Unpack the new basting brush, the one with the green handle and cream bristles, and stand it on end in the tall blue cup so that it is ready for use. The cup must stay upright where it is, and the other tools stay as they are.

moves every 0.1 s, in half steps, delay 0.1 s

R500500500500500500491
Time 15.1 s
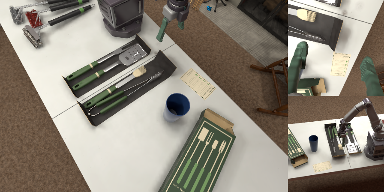C567 R534625366501600500581500559100

R475512485500504500500
R432532462500512500483
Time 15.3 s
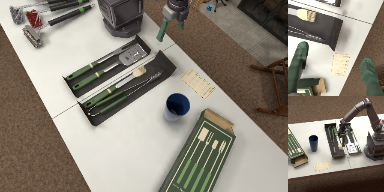C567 R533625366501600500581500559093

R407544448500524500500
R404548445500538500488
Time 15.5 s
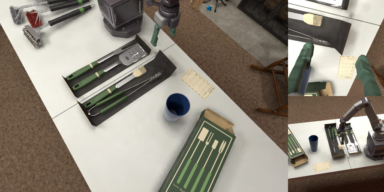C567 R524630361501600500584499554082

R404552445500550500500
R404554443499556502485
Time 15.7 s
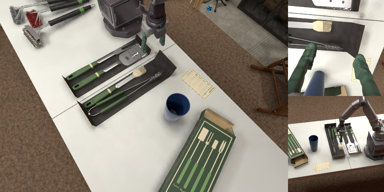C567 R513635355501600500592499539070

R406554445499562502500
R409558448499568502483
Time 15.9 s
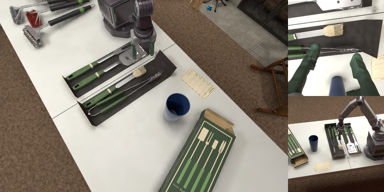C567 R503641349501600500598499519057

R417560452499570502500
R429558457498570501489
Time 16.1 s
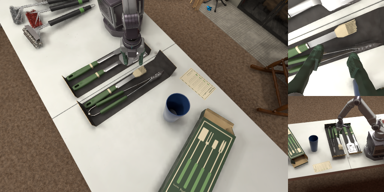C567 R493648343500600500600500493043

R442556465498570501500
R454554472499570502500
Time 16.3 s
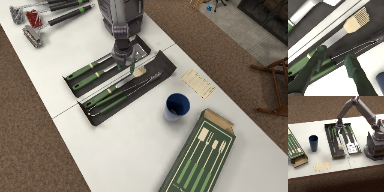C567 R486654339501600500594499467036

R466552479501570502500
R480550487500570500500
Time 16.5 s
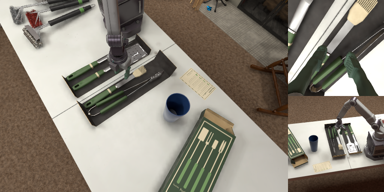C567 R481660336500600500582500443036

R489536493498552501500
R495516497499524502500
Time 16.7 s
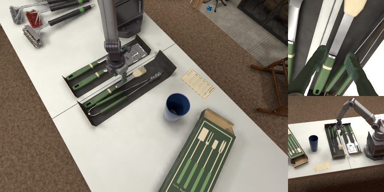C567 R479665335501600500565500424036

hold
hold
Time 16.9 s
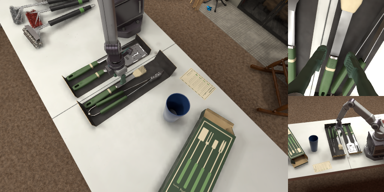C567 R479666335500600500561500421036

R502504499
R499526498
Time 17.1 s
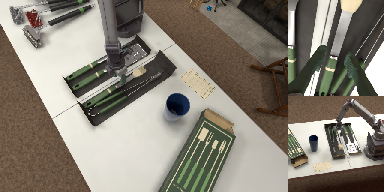C567 R479666335500600500561500421036

R496548495
R486552489
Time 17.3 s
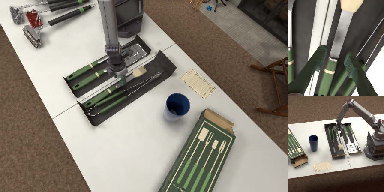C567 R479670335500600500561500421036

R478542484
R478526482
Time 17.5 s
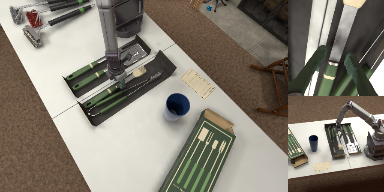C567 R477676334500600500561500421036

R481514485
R486506489
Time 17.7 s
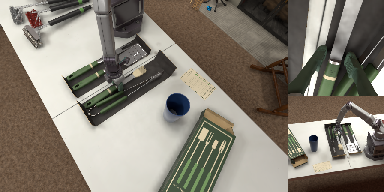C567 R474678332500600500561500421036

R491502492
hold
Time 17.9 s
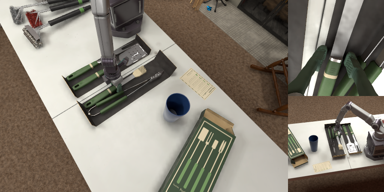C567 R473679331500600500561500421036

hold
R500500500500500500464
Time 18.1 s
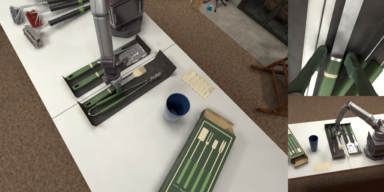C567 R473679330500600500561500421036

hold
hold
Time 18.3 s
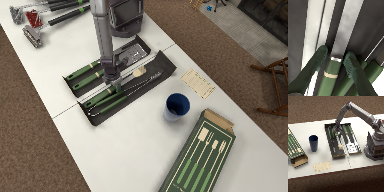C567 R473679330500600500561500421027

hold
hold
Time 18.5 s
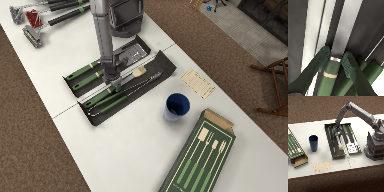C567 R473679330500600500561500421025

hold
R501468502512502486500
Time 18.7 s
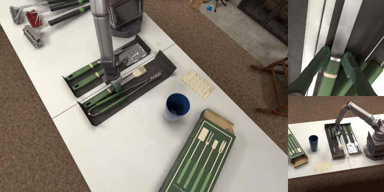C567 R473679330500600500561500421025

R505434503524504470500
R513412500527506458500
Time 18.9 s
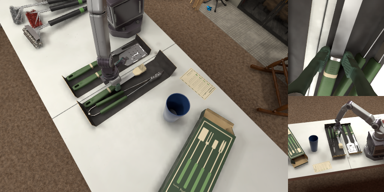C567 R473674331507600507560501420025

R516404499529506456500
R520398496530510455500
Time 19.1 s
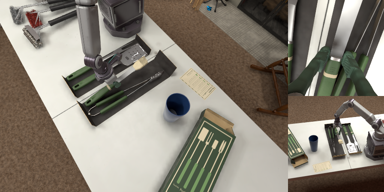C567 R474664331523596516559500419025

R523400493530514455500
R527402492529518456500
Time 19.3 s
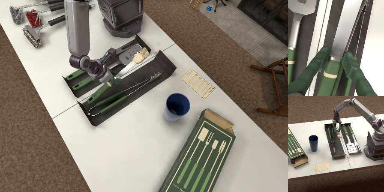C567 R477653330540588526555499417025

R532402488527522457500
R537402485524524455500
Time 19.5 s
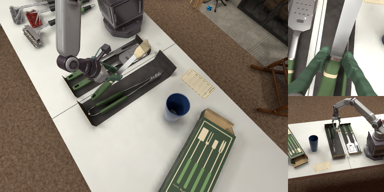C567 R480642329556577531549499413025

R542402481522524454500
R549402475519526452500
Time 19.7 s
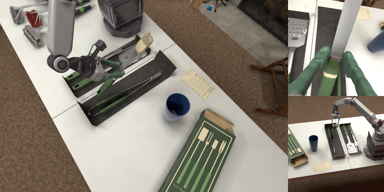C567 R484631327571564531540499409025

R554402471516528456500
R562404465513530454500
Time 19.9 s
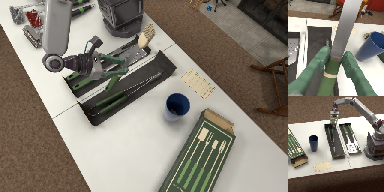C567 R490621324583548527531500405025

R570408460510530455500
R577412456506532458500
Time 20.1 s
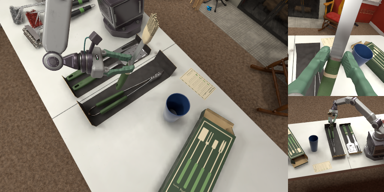C567 R497610320593532519520500402025

R581420451504534463500
R586432447501536468500
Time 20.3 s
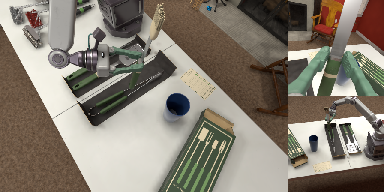C567 R506601315598517508508500400025

R592444443499538475500
R599460439497540484500
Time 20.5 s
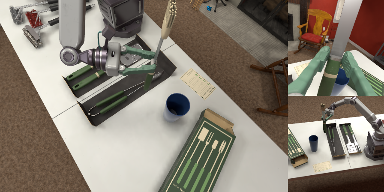C567 R515594309600506494494500400025

R599476439498538492500
R592492443499536496500
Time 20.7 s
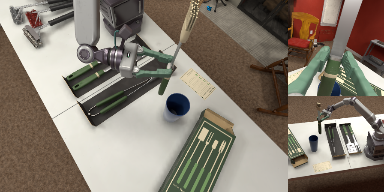C567 R526590302598501480480500402025

R575504452500532500500
R544508472500520500500
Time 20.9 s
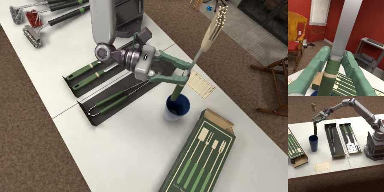C567 R535589296595499468468500405025

R516504491
hold
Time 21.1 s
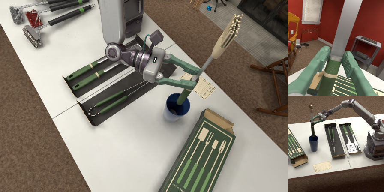C567 R539590294593499462462500407025

hold
R498538501
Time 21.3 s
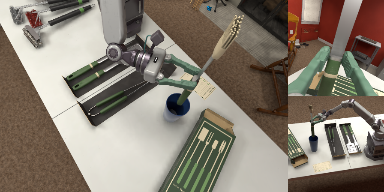C567 R539590294593500462462500407025

R498578501
R498598501
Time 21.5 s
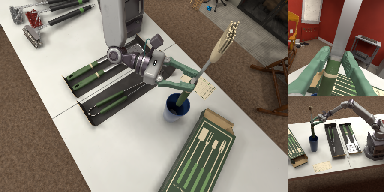C567 R539596294593500462462500407025

R498600501
R500602500
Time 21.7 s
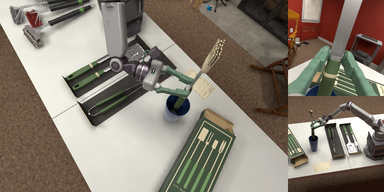C567 R539607294593499462462500407025

R500598500
R500592500500500500500
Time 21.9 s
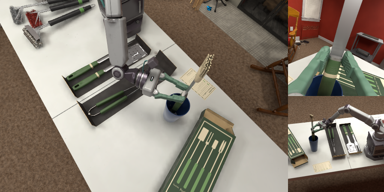C567 R539618294593499463463500407025

R499584498
R499564498
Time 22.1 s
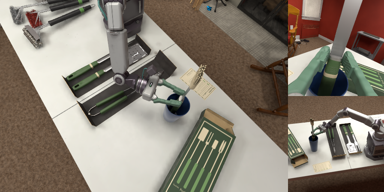C567 R539628294593499463463500407025

R500542500
R500524500
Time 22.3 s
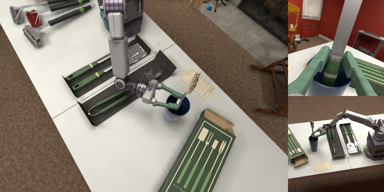C567 R539634294593499463463500407025

R500516500
hold
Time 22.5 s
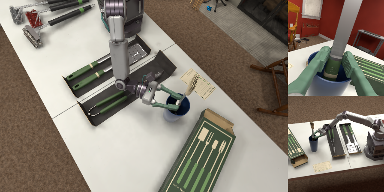C567 R539636294593499463463500407025

hold
R500504500
R500502500501500502521
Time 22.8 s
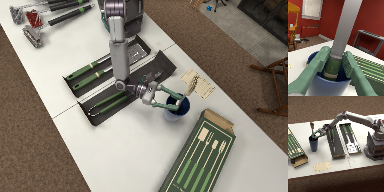C567 R539636294593499463463500407025

hold
hold
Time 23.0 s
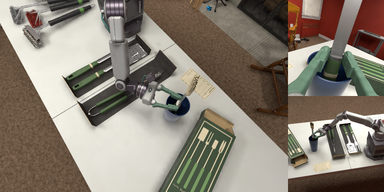C567 R539637294593499463463500407030

hold
R497498503500500500514
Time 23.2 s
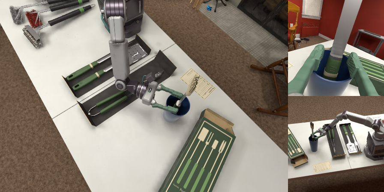C567 R539637294593499463463500407046

R476490511
R451480519
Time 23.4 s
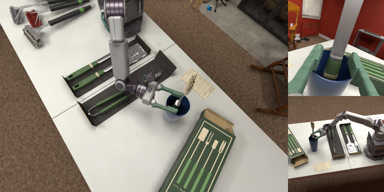C567 R538636294593500463463500407056

R429470528
R415462536
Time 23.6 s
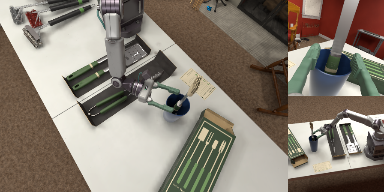C567 R533634296593500462462500407060

R407458538
R411462537
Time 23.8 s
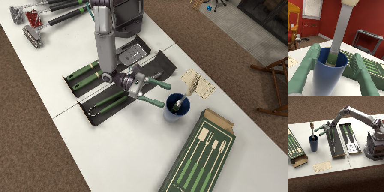C567 R524630300593500462462500407060

R446476522
R481492508
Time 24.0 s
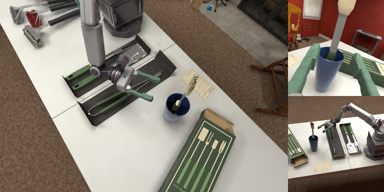C567 R514626304592500462462500408060

hold
R500500500
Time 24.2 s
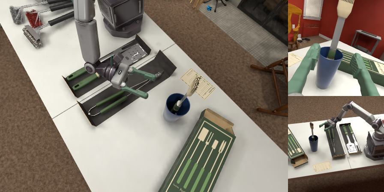C567 R512625305593500462462500407060

hold
hold
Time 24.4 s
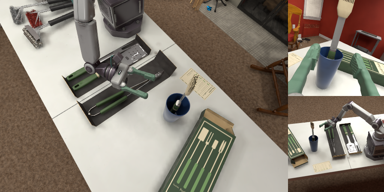C567 R512625305593500462462500407060

hold
hold
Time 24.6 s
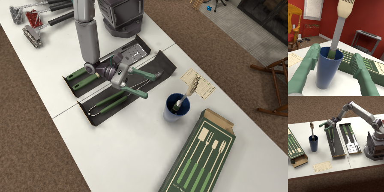C567 R512625305593500463463500407060

hold
hold
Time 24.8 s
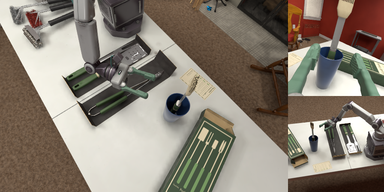C567 R512625305593500463463500407060

hold
hold
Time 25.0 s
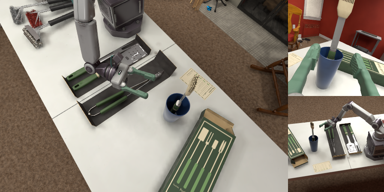C567 R512625305593499463463500407060

hold
hold
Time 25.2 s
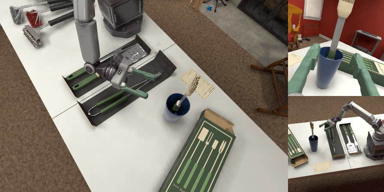C567 R512625305593499463463500407060

hold
hold
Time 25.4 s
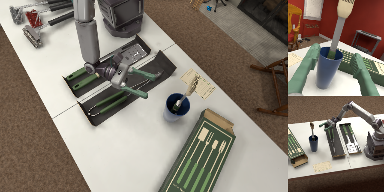C567 R512625305593499463463500407060

hold
hold
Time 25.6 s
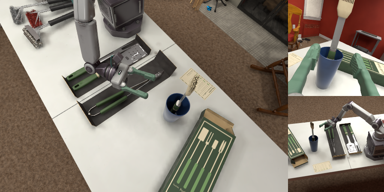C567 R512625305593500463463500407060

hold
hold
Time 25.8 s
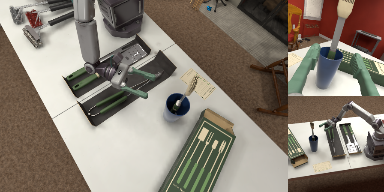C567 R512625305593500463463500407060

hold
hold
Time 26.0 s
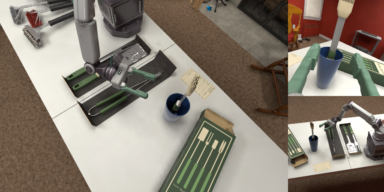C567 R512625305593500463463500407060

done
